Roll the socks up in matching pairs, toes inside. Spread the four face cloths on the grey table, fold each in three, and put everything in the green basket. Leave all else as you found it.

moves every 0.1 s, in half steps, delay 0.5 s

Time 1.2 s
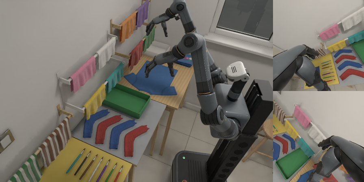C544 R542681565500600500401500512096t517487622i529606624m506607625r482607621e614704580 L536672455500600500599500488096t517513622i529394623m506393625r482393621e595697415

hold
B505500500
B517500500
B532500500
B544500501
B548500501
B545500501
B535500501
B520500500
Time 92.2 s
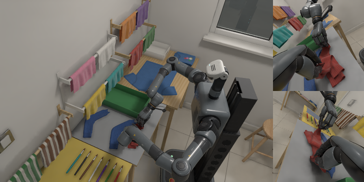C544 R531833504485598487424480438000t517545621i524557625m506556624r487550621e587767606 L507821466502599517485517403000t518455620i525439625m506440625r487447621e567764381

Rt501503499i500494497m500498499r499506500
R500502500502500496500t500488502i500505499m500505500r499511500
Rt500491502i500501499m500502500r499507500
R498500501501500497500t500484502i501507500m500507500r499509500
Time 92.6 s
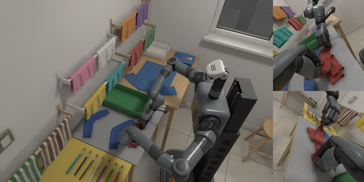C544 R533836505486599490422483439000t517545621i524557625m506556624r487550621e588768606 L507821466502599517485517403000t518455620i525439625m506440625r487447621e567764381

R498498501502500496500t500493501i500504500m500505500r500503500
R499496498506500494500t500492500i501509500m500510500r499507500
R498490497507500492500t500499500i500503500m500506500r500503500
R494482494506500490500t500497500i500503500m500505500r500504500
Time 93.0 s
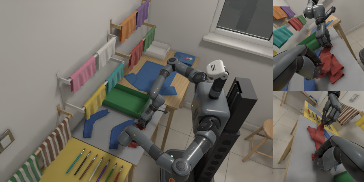C544 R533836505488599491422485439006t517536623i525559624m506559624r486559621e588768606 L507821466502599517485517403000t518455620i525439625m506440625r487447621e567764381

R494474494507500492500t500498500i500501500m500501500r500503500
R494468494508500491500m500499500
R494468494507500492500
R497480495503500494500
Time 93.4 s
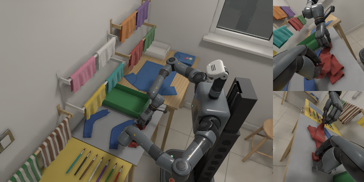C544 R533835505492600494422490439021t517528623i525566624m506567624r486565621e585767604 L507821466502599517485517403000t518455620i525439625m506440625r487447621e567764381

hold
R500498500
hold
R497500499502500499500i500501500m500501500r500499500
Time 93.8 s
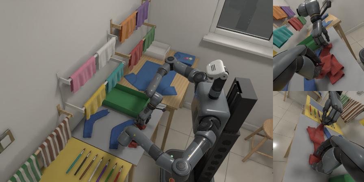C544 R532828504500600500421500439023t517527623i525567624m506567624r486568621e581763602 L507821466502599517485517403000t518455620i525439625m506440625r487447621e567764381

R482506492504498495500i500499500m500500501
R467510487508496491500t500501500m500499500
R467514487511496487500t500504499m500499500
R476514491511498487500t500501500m500499500
R488516495t500503500i500499500m500499500
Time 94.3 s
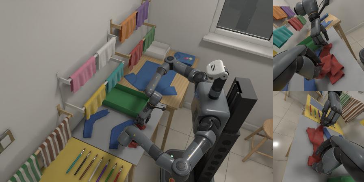C544 R532828504501600500421501438024t517527623i525567624m506567624r486568621e580762601 L507820466502599517485517403000t518455620i525439625m506440625r487447621e567764381

R497516499503500498500t501506499i500497499m500498499
R501520502502500499500t500499500i500500501m500500501
R500520500i500501500m500501500
R499518498502500499500
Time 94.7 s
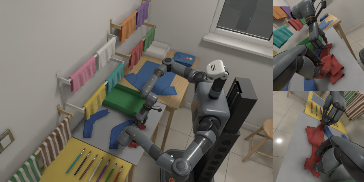C544 R526830502509599507423511437021t517529623i525566624m506566624r486567621e573764594 L507821466502599517485517403000t518455620i525439625m506440625r487447621e567764381

R500512500t500495501i500503500m500503500r500502500
R503506501498500501500t500495500i500505500m500504500r500504500
R505506504497500502500r500503500
R508506507496500505500t500492500i501511501m500509501r499506500
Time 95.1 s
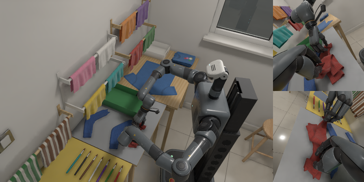C544 R525835501511599509424515437019t517530623i525566625m506566625r486567621e572766593 L507821466502599517485517403000t518455620i525439625m506440625r487447621e567764381

R509506508496500505500t500495501i501508501m500507501r500502500
R511506507496500505500t500490501i501513501m500512501r499507500
R512506509496500505500t500494500i501509500m500508500r500502500
R512506509496500505500t500490499i501513500m500512500r499507500
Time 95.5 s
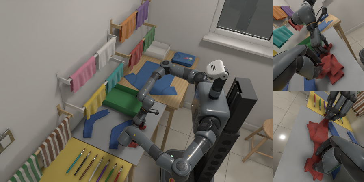C544 R526836501511599509423514437026t517525623i525567624m506568624r485570621e573766593 L507820466502599517485517403000t518455620i525439625m506440625r487447621e567764381

R510506510498502504500t500497499i501508500m500507500r500502500
R509506508498502501500t500495500i501511500m500510500r499507500
R509506508t500498500m500508500
R509506508500500500500t500493500i501513499m500512500r499510500
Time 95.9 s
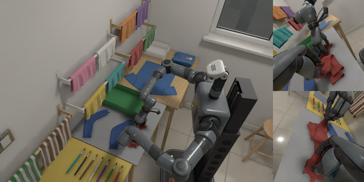C544 R528836503506600505423508437044t517516624i526577625m506577624r485575621e576766597 L507820466502599517485517403000t518455620i525439625m506440625r487447621e567764381

R509506508t500497500i501508499m500508500r500505500
R509506508500502500500t500492500i501511499m500511500r499508500
R508506507t500496501i500505500m500506501r500504500
R506504506500500500500t500491500i501508499m500509500r499508500
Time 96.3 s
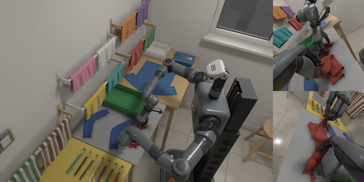C544 R530836505503600503422504437060t517511623i527587624m506587624r484581621e579766599 L507820466502599517485517403000t518455620i525439625m506440625r487447621e567764381

R505504504t500496500i500502500m500505501r500504500
R502500503t500495500i500498501m500507501r500505500
R501492502t500499500i499493501m500498501r500501500
R501482502t500504501i499494502r500498500
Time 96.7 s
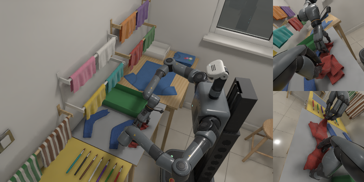C544 R531836506502600502422503438077t517504623i528599624m506597623r484590621e581766601 L507820466502599517485517403000t518455620i525439625m506440625r487447621e567764381

R500474500t501511500i499493501m500493500
R502468499t500502500i500496500m500497500r500498500
R502468499m500495500
R500478500m500496500
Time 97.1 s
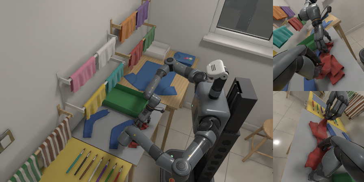C544 R532836507502600502422503437086t516498624i528599624m506603624r483595621e581765602 L507821466502599517485517403000t518455620i525439625m506440625r487447621e567764381

Rm500496500
hold
hold
R509480508500506500500t500501500i500498500r500498500 L503484505498496501500
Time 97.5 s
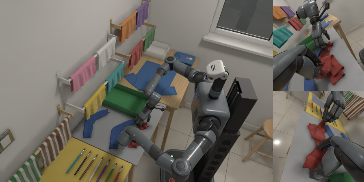C544 R532830507502600502422503437073t517505624i528592625m506597624r483592621e582762602 L507820466502599517485517403000t518455620i525439625m506440625r487447621e567764381

R516462516500514500500t501507500i500495500m500498500r500497500 L506468510496490500500
R519456521498516501500t500503500i500497500m500496500r500497500 L510462513496488500500
R518458524498514501500t500508500i500494500r500496500 L513466515496490500500
R518462527498514501500t500500499i500498500m500498500r500498500 L513472518494490501500
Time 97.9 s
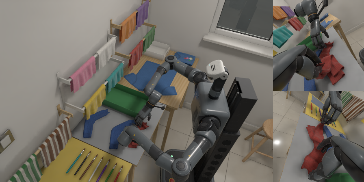C544 R532828507502600502422503438074t516501624i528592625m506593624r483592621e582761602 L507820466502599516486517402000t518455620i525439625m506440625r487447621e567764381

R516468528499514503500t500503500i500497500m500499500r500496500 L512478521494488501500
R517474529501514502500t501512500i499492500m500495500 L513482522496488500500e499480498
R516480532500514500500t500503500i500497500r500496500 L515488521496488500500e500480500
R516486535500514500500m500495500 L517494525496486500500
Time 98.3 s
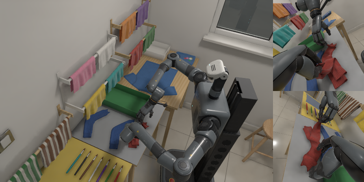C544 R536820511502600501416502446066t517506624i527588625m506590624r484589621e587756606 L508813469501599513493513401000t518455620i525439625m506440625r487447621e568760380

R517490537500516500500t500502500i500498500m500498500r500497500 L519498528496484500500
R516490539500516500500t500499500i500499500m500497500 L520500530495482499500m500512495
R515490542500516500500t500501500i500498500r500497500 L523500531496482498500
R516492544500516500500t500501500i500499500m500499500r500497500 L526500536497482499500
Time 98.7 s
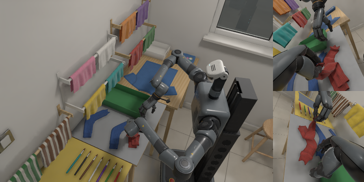C544 R540813519500600500410500457053t517514624i527581625m506585624r484585621e594751611 L512809474499600508503508400000t518455620i525440625m506440625r487447621e569756380

R516494548500516500500t500507500i500496500m500498500r500496500 L528500540496482500500
R516494551502516499500t499500500i500499500m500499500 L527500542496482500500t503478489i498519492
R515494554502518499500t500508499i500495500m500497500r500497500 L528500544497482499500
R514496556500518500500t499500500i500498500 L532500546497482499500
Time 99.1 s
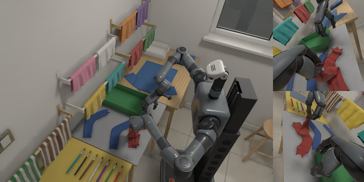C544 R543811526500600500406500467052t517513624i527581625m506582624r484582621e604746614 L515809479499600505515505401000t518455620i525440625m506440625r487447621e568754380

R513496559500516500500t500502500i500497500m500495500r500497500 L530500543497484499500i498520492r500501500
R513496562500516500500t500501500m500499500 L519500528497490499500
R512498557500516500500t501507499i500496500m500498500
R508500534t500501500i500499500m500498500
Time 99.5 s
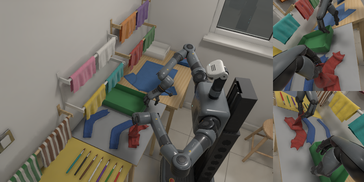C544 R546810538500600500402500480046t517516624i526578625m506581625r485579621e617740616 L521809489499600502529502404000t517455620i525440625m506440625r487447621e564755383

R503500510t500503500i500498500 L501500497
Rt500496500i500501500m500498500
Rt500497500i500501500
hold
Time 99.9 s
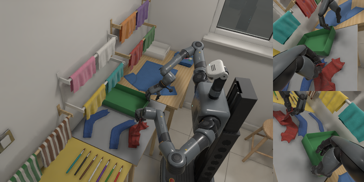C544 R549809551500600500400500492040t517520623i526575625m506578625r485576621e632733615 L525809495499600500536500407000t517455620i525440625m506440625r487447621e561757387

hold
hold
L500496500500514500500
L500494500500530500500
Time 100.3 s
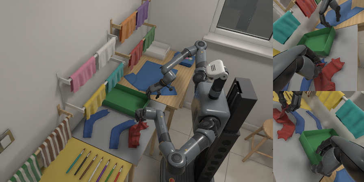C544 R549810552500600500400500493039t517519623i526575625m506575624r485576621e634733614 L526809495499600500536500407000t517455620i525440625m506440625r487447621e561757386

L501492502500536500500
L502492503500536500500e488490511
L502494503500536500500e485492513
L502496503500536500500
L503496505500534500500
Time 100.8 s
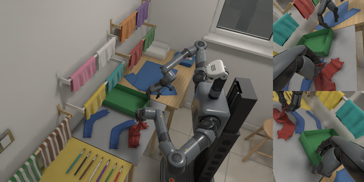C544 R549810552500600500400500493040t517518623i526575625m506575624r485576621e634733614 L526809495499600500522500402000t517455620i525440625m506440625r487447621e561756387

L504496507500536500500
L507498508500536500500
L506498506500536500500
L506498506498534501500
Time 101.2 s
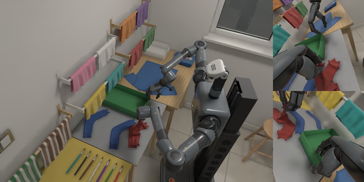C544 R549810552500600500400500493040t517518623i526575625m506575624r485576621e633732614 L526808495499600500498500400000t518455620i525440625m506440625r487447621e558755389

L507498508498534501500
L507500508500536500500
L505502509499536498500
L508504509499536498500m500512495
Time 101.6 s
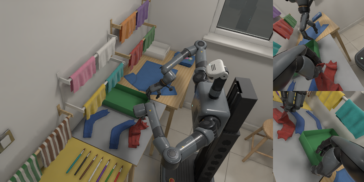C544 R549810552500600500400500493040t517518623i526575625m506575624r485576621e633732614 L527807497499600500468500405000t518455620i525440625m506441625r487447621e555758394

L510508510500536500500e482506533
L512516514498536501500e482504536
L515522514498536501500t503477488
L519528517500536500500
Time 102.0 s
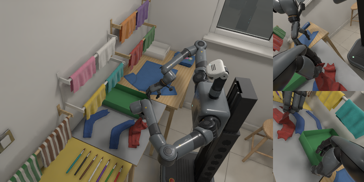C544 R549809552500600500400500493040t517518623i526575625m506575624r485576621e633732614 L529807499499600500446500416000t518455620i525440625m506441625r487447621e551760400

L522534517500534500500
L522538517500534500500
L524542518500536500500
L525544520498536501500
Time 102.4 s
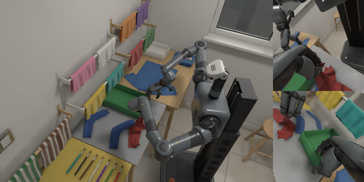C544 R550810552500600500400500493040t517518623i526575625m506575624r485576621e634733614 L532811502499600500423499437000t519455620i525440625m506442625r487447621e547762408

L524542518498534501500
L514524513500520500500
L505508504
hold
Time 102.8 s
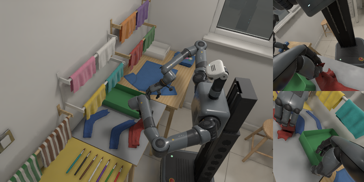C544 R549809552500600500400500493040t517518623i526575625m506575624r485576621e634733614 L536819505500600500410500457000t519455620i525440625m506442625r487447621e544767417

hold
L503514498499500503500e501498495
L504526495499498505500e502500492
L503530494499498505500
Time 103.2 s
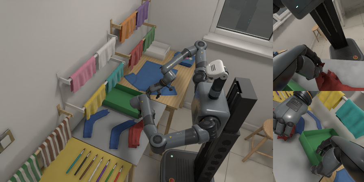C544 R549810552500600500400500493040t517518623i526575625m506575624r485576621e634733614 L540825508500600499404499472000t519455620i525440625m506442625r487447621e543770423

L503526494499498505500
L503522494499498505500
L504518495499498505500r500501500
L503514498499498505500
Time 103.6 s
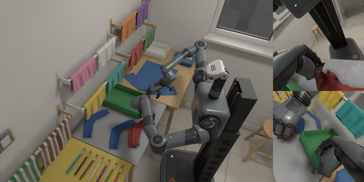C544 R549810552500600500400500493040t517518623i526575625m506575624r485576621e634733614 L540827508497600499404497471000t519455620i525440625m506442625r487447621e544770422

L502508499499498505500
Lt501484493i499516494m500508496r500498500
Lt499499500i499507498m500502498r499494500
Lt498513503i500498499m500495499r499493499
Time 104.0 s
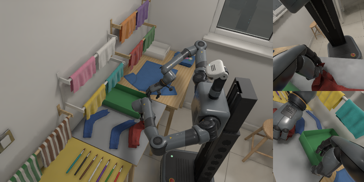C544 R549810552500600500400500493040t517518623i526575625m506575624r485576621e634733614 L541833506493600498405493470000t519455620i525440625m506442625r487448621e544772421

Lt498515503i500497499m500495499r499492500
Lt498515503i500495500m500495500r499493500
Lt499507501i500497500
Lt500501500m500499500
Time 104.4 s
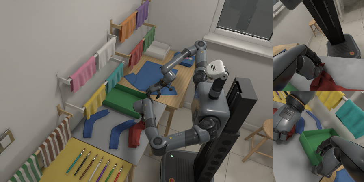C544 R549810552500600500400500493040t517518623i526575625m506575624r485576621e634733614 L541834506491600497405491469000t519457621i525440625m506441625r487445621e544772420

Lt500501499i500498500m500498500r500497500
Lt500503500i500496501m500497500r500496500
Lt500503500m500497500
Li500498500
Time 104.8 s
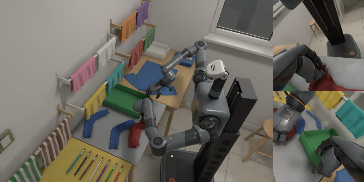C544 R549810552500600500400500493040t517518623i526575625m506575624r485576621e634733614 L540834506491600497405491469018t517471624i525437624m506436624r486438621e544772420

hold
hold
hold
hold
R495496519500502500500 L497482499501490497500t500501500i500499500m500499500r500499500
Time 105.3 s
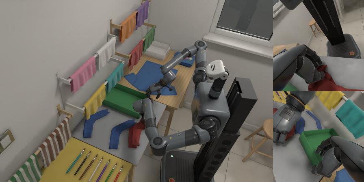C544 R549810552500600500400500493040t517518623i526575625m506575624r485576621e634733614 L540834506491600497405491469024t517473624i525433625m506433624r486433621e544772420

R487490538500504500500 L494466497503482494500t500502500i500498500m500498500r500498500
R487488545500504500500 L494462497503480494500r500498500
R487490545500504500500 L494466497503482494500t500503500i500498500m500498500r500497500
R484490544 L492472498503480494500t500502500r500498500
R484490544500504500500 L492478498503478494500t500502500i500498500m500498500
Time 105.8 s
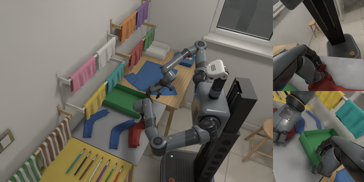C544 R549809555500600500400500494040t517518623i526575625m506575624r485576621e635732614 L540831506493600497407492464024t517474624i525433624m506433624r486433621e544771420

R486490543 L492484498502474496500i500499500e507490475
R488490544500504500500 L494490497501468497500t500501500i500499500r500499500e510490469
R488490544 L494492494502464499500e511492468
R486490543500504500500 L494494494500462500500t500501500i500499500m500499500e514494464
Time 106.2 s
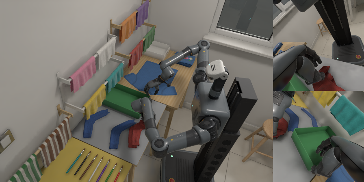C544 R545807565500600500400500496040t517518623i526575625m506575624r485576621e640730612 L539824506498600499413498450029t517476624i526431624m506431624r485430621e545770415

R486490543500504500500 L493494495500462500500e513490467
R486490543 L491494496500464500500t500501500i500499500r500499500
R486490543500504500500 L493494495500464500500
R487490545 L493494495502464499500t500501500i500499500m500499500r500499500
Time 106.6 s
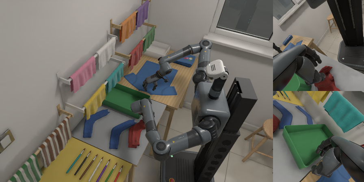C544 R542804575500600500400500499040t517518623i526575625m506575624r485576621e642728611 L537822505499600500428499430031t517477623i526429624m506429624r485429621e547768409

R487490545500504500500 L492494493503464501500
R486490540 L492494493501464502500t500501500i500499500m500499500r500499500
R492494523 L493496495500462500500t500501500
R498498508 L493496495500462500500t500502500i500499500m500499500r500499500
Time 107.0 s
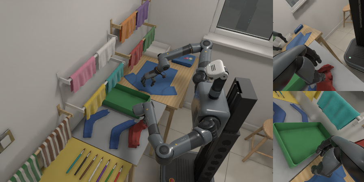C544 R539803583500600500400500501040t517518623i526575625m506575624r485576621e643728611 L536821504500600499448499415033t517478623i526428625m506428625r485428621e550766402

L494496494500464500500
L494496494500464500500i500499500m500499500r500499500
L494498494500464500500
L495498496500464500500i500499500m500499500r500499500
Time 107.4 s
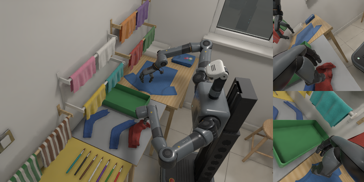C544 R537801591501600500400501503040t517518623i526575625m506575624r485576621e643728611 L534819503499600500474500403034t516478623i526428625m506427625r485427621e553764396

L495498496500462500500
L495498496501462502500t500501500i500499500m500499500r500499500
L496498498501464502500e508508491
Re501506502 L497498499502464499500t500502500i500499500m500499500r500499500
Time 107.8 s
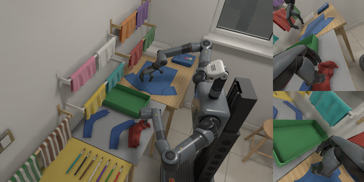C544 R537801591500600500400500503040t517518623i526575625m506575624r485576621e643728611 L532819501500600499506499400037t516480623i526426625m506426625r485426621e556763392

L497500499502462499500
L499500498500464500500
L500500500500464500500
L501500502500462500500
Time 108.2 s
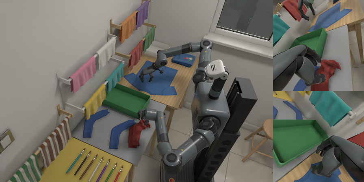C544 R537801591500600500400500503040t517518623i526575625m506575624r485576621e643728611 L531818501499600500534500406039t516480623i526426625m506425625r485425621e558764390

L501500502500462500500
L501502502500464500500e491514517
L503502501500464500500
L504502502500462500500
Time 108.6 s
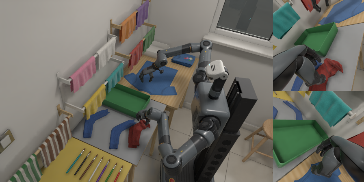C544 R537801591500600500400500503040t517518623i526575625m506575624r485576621e643729611 L531818501500600500559500419040t516482623i526425625m506425625r485425621e559769390

L505502504500462500500
L503502505498464501500
L503504505498464501500
L505504504500462500500
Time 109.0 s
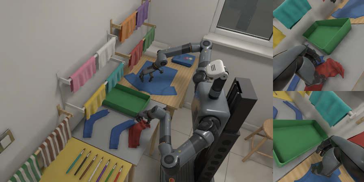C544 R537801591500600500400500503040t517518623i526575625m506575624r485576621e643729611 L531818501500600500580501440040t516482623i526425625m506425625r485425621e557773394

L505504504500464500500
L506504506500464500500e485514541
L506504506500462500500
L506504506499462498500
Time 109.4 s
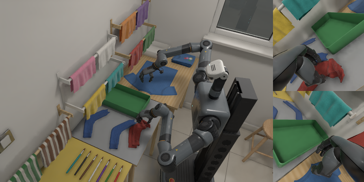C544 R537801591500600500400500503040t517518623i526575625m506575624r485576621e643729611 L532819502499600500594501465040t516482623i526425625m506425625r485425621e554778401

L507506508499464498500
L507506508498464501500
L509506508498464501500e485498546
L509506508500462500500e477474541
